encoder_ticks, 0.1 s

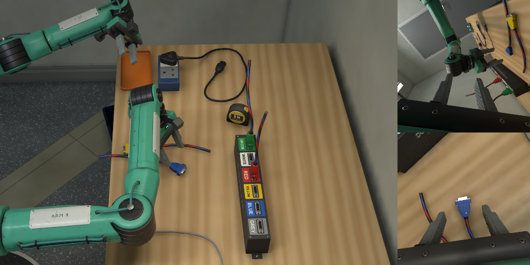R joints 93 37 -88 91 -108 103 -63, 679 -260 76, 19 -33 -93, -91 -41 -4, 66. L joints 79 10 -46 35 -43 102 153, 725 30 219, -46 -89 -7, 59 -24 -77, 40. Torso joints 515. Camera 27 -1163 1429, 42 51 -75, 79 -62 2
3112,2473,1045,3082,817,3214,1331,66,2949,2156,1529,2450,1556,3205,3793,40,515

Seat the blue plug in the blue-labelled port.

3092,2471,1057,3076,813,3218,1478,66,2949,2157,1529,2450,1556,3204,3793,40,515
